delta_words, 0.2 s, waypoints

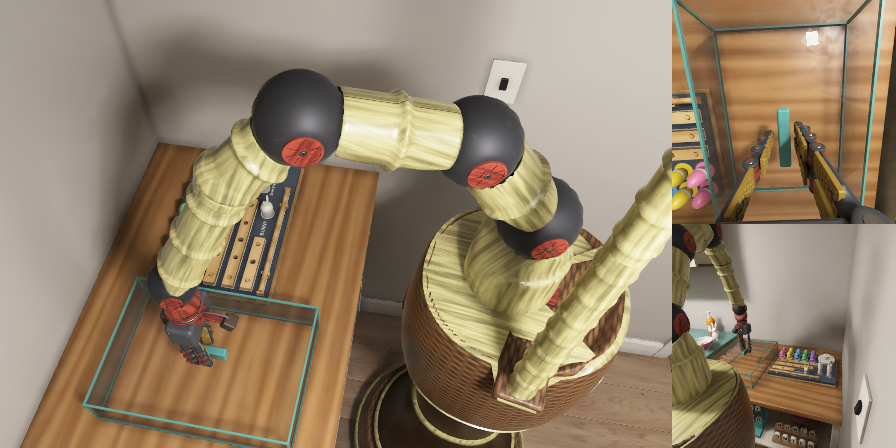R -257 1116 455, 0 100 0, -18 0 -98, 33. Base. Camera 1236, 1 83 56, 100 -1 0

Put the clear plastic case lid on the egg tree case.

R right 1 close 33 B500500500
